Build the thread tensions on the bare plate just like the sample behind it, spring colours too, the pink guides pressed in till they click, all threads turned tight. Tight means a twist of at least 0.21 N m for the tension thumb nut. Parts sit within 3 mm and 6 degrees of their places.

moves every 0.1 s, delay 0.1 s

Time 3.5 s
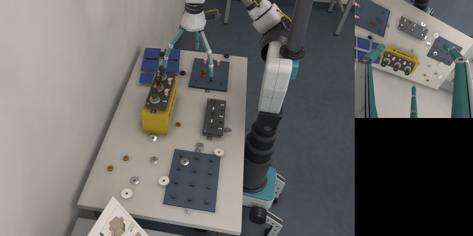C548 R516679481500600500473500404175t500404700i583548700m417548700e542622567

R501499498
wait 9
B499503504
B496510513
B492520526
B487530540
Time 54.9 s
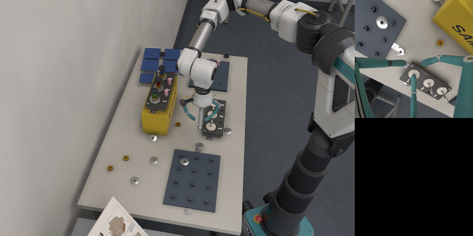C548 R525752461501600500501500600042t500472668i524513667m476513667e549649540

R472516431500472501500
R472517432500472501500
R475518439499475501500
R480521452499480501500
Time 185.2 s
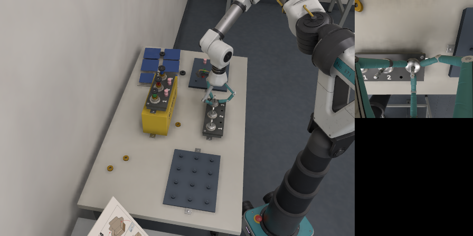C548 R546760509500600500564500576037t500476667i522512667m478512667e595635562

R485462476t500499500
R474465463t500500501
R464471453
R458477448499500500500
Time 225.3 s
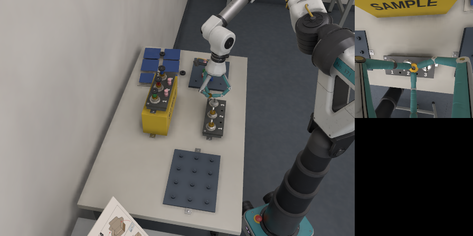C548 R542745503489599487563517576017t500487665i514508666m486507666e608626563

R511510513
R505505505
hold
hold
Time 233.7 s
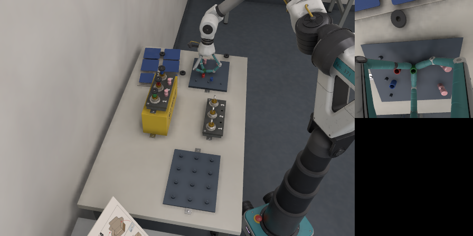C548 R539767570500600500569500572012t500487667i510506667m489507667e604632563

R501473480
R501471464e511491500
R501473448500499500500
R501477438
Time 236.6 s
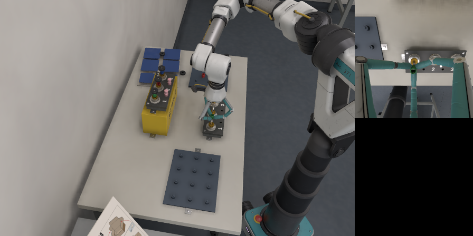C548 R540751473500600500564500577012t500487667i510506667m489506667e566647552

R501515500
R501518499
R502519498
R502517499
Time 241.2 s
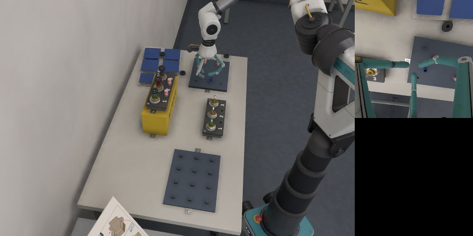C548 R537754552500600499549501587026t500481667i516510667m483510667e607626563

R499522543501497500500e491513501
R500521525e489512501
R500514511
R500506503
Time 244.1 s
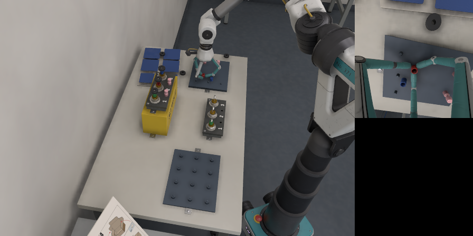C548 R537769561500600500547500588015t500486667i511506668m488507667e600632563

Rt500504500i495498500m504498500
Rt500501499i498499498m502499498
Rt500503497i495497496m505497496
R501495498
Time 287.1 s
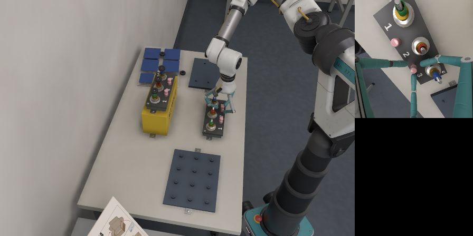C548 R555762498500600500466500594035t500476667i520512667m480512667e585633560

Re491489496
hold
Re491489496
Re491489496
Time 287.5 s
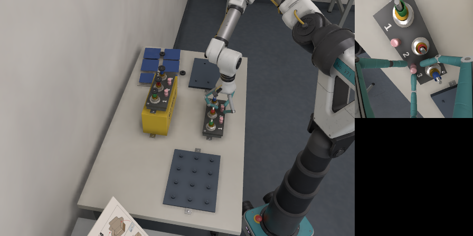C548 R555762498500600500466500594035t500476667i520512667m480512667e582631559

Re490489495
Re490489495
Re490489495
Re490488495
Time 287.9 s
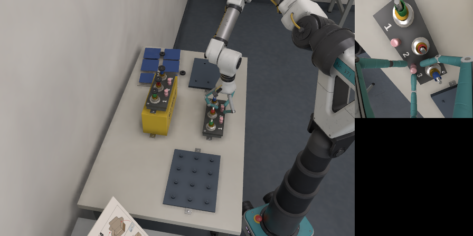C548 R555762498500600500466500594035t500476667i520512667m480512667e579628557

Re489488494
Re488488493
Re487488492
Re486488491
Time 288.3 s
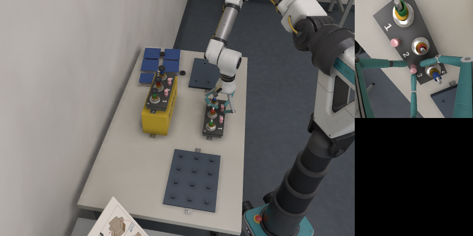C548 R555762498500600500466500594035t500476667i520512667m480512667e575625555

Re485485491
Re483484489
Re482483488
Re480483486
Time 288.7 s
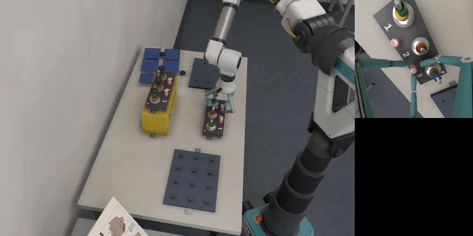C548 R555762498500600500466500594035t500476667i520512667m480512667e570621552

Re479483484
Re477482482
Re475480480
Re472481476
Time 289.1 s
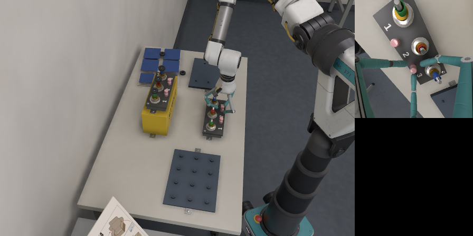C548 R555762498500600500466500594035t500476667i520512667m480512667e564616547

Re471480474
R502496499e471478470
R501483499e477465466
R500469502500498500500e479447455
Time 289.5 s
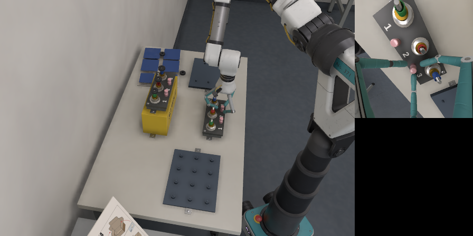C548 R554762498500600500466500594035t500476667i520512667m480512667e555609539

R495463511500494500500e477436440
R490464522500489500500
R482474531500485500500
R477484536500483500500e453474403
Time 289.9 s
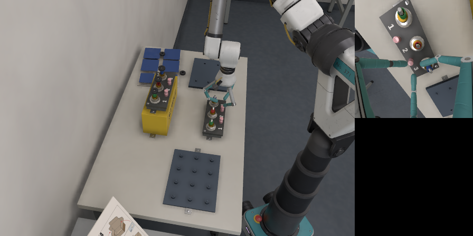C548 R552750504500600500457500590035t500476667i520512667m480512667e547589518

R475492538500481500500e463493429
R474498544500478500500e477505463
R470501553500475499500e487512488
R466504561500473500500e489518502
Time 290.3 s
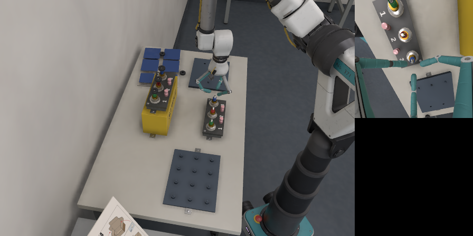C548 R544749515500600500441500580035t500476667i520512667m480512667e538588501

R463506564501471500500
R462507564501471501500
R463508564501470501500
R464508564501470501500
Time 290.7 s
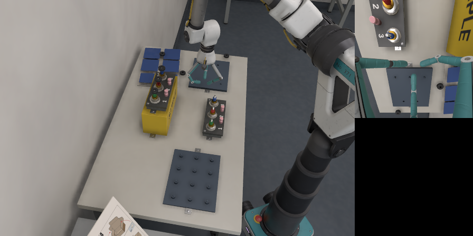C548 R531751537500600499416501555035t500476667i520512667m480512667e535594504

R464509564501470500500
R464511563501471500500e495540527
R464513562501472501500e495544526
R469516553501475501500e494547523
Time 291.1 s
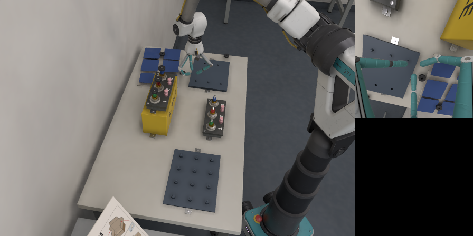C548 R519755558501600499403501525035t500476667i520512667m480512667e534605512

R476519541501481501500e495545520
R486516525500488501500e497535515
R494510512e499523511
hold
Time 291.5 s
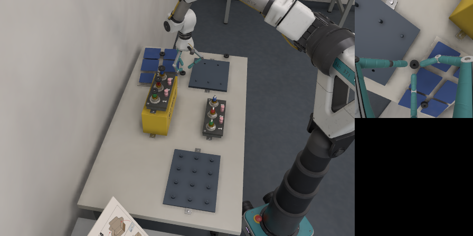C548 R513761569501600499400501509035t500476667i520512667m480512667e533615517

R501500500501499501500
hold
hold
R501498499
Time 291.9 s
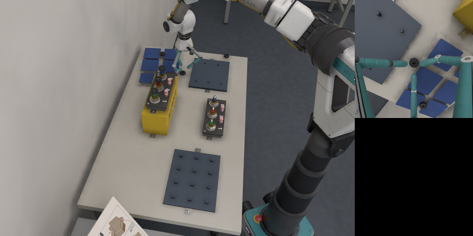C548 R512761569500600500400500507035t500476667i520512667m480512667e533615517

hold
hold
hold
R501497499
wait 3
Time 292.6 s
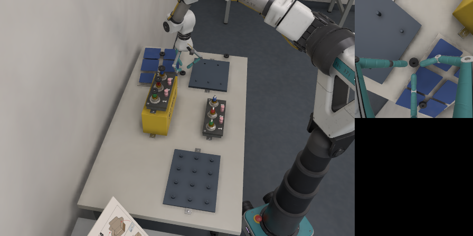C548 R512761569500600500400500507035t500476667i520512667m480512667e533615517

R506494496498491498500t500499500i501501500m499501500
R511489493497481496500t500498500i502501500m497502500e500501501
R517484489494470494500t500498500i502501500e502497502
R520482487492463493500e500497498
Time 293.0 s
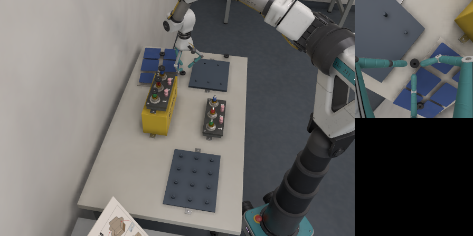C548 R514759568503600498400503491039t500474667i522513668m477513667e533613516

R520485487492463493500e499500499
R517489489492468494500
R511494492495479496500
hold
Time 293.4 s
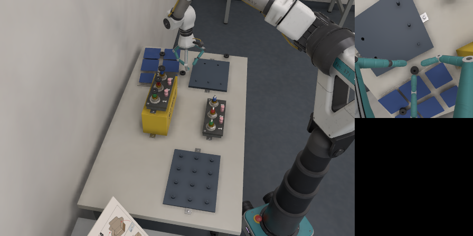C548 R520755564512599492410507456040t500474667i523513668m477513667e533611516

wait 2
R501498499
hold
Rt500494504i505503504m496503504
Rt500489519i510506519m491505519
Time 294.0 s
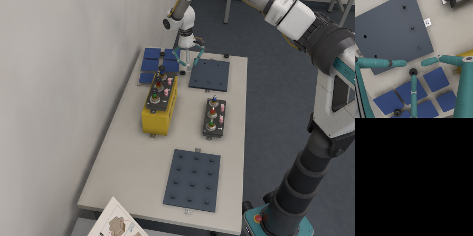C548 R521755563513599492412508453040t500474668i523513668m477514667e533611515

Rt500482530i512507530m488507530
Rt500490523i510506524m490505524
Ri506503512m494503512
Rt500498503
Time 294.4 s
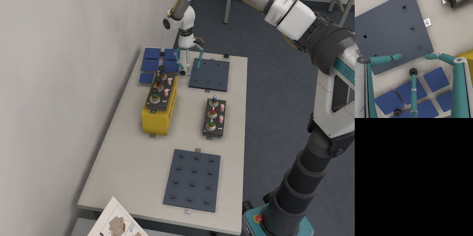C548 R521755563513599492412508453075t500456698i538522698m462522698e533611515

hold
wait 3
R502502499
R502508499
R503512499
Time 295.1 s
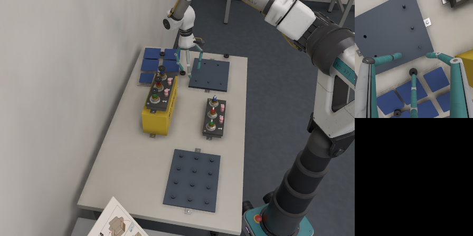C548 R521756563513599492412508453080t500454700i540523700m460523700e533612516

R502513499
R502510499
hold
R503503495m498501501
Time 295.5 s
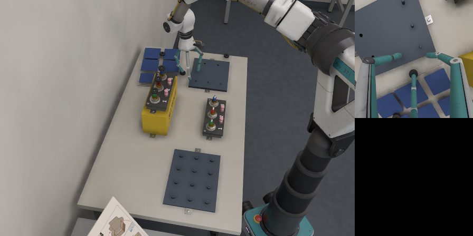C548 R521759564513599492412508453079t500454700i540523700m461522699e533615516

R504502489
R504502483m498502501
R505502478
R505503476m500503502
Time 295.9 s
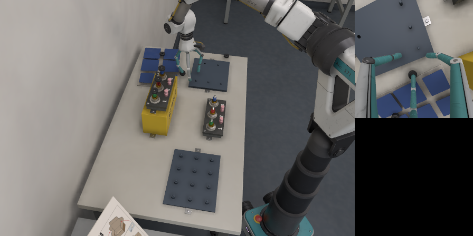C548 R521759560512599493412507453081t500454700i540523700m458522699e532613514

R505502476m502502502
R505502475
R504500477m502500500
R503498477m501499499
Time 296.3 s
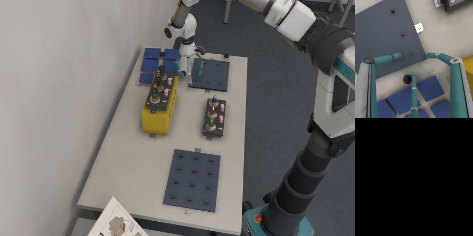C548 R522760553513599492412508453081t500454700i540523700m460524700e530612511

R503498477
R503498477
R503498478
R504498478
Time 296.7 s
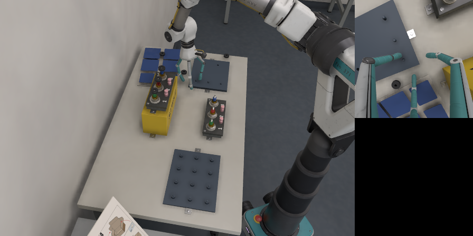C548 R522760546513599492412508453080t500454700i540523700m460524699e529609507

R504498478
R504498478
R504499478
R503499478
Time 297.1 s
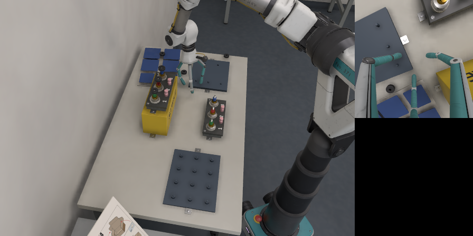C548 R523760538513599492412508453080t500454700i540523700m460524699e528608503

R503499478
R503498478
R504498478
R503497482
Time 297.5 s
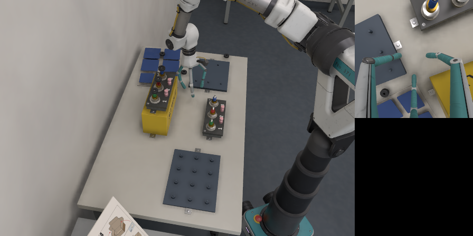C548 R524760532513599492412508453080t500454700i540523700m460524699e527606499

R502496489
R500494495
R498492500
R494490503
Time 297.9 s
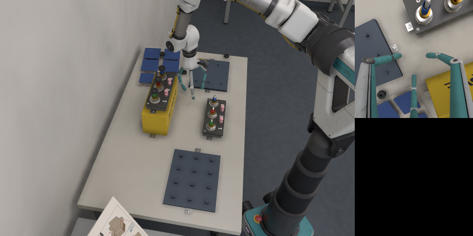C548 R524759530513599492412508453080t500454700i540523700m460524699e527605497

R489490507
R488491508
hold
hold
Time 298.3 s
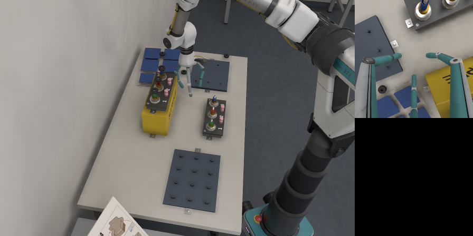C548 R520756532513599492412508453080t500454700i540523700m460524699e527604497

hold
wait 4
R501500499
hold
hold
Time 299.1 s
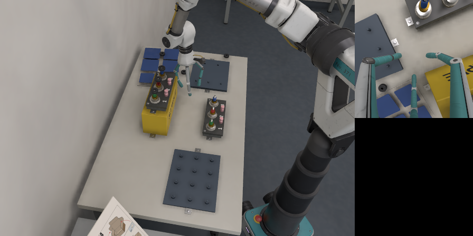C548 R520756532513599492412508453080t500454700i540523700m460524699e527604497

hold
R502498500
hold
Rt500503500i497499500m502498500
Rt500508488i493496487m507495488
Rt500512477i489494476m510494477
Rt500512471i490494471m510494471
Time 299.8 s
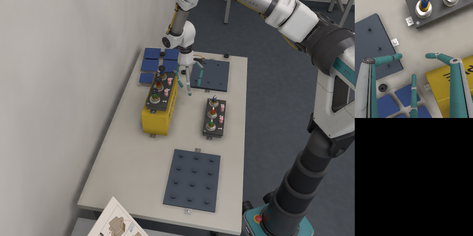C548 R520756533513599492412508453059t500463687i531518686m469518687e527604497

Rt500511481i492495481m509495481
Rt500502499i499499499m502499499
Rt500508496i491495495m509495496
Rt500501497i499499497m501500497
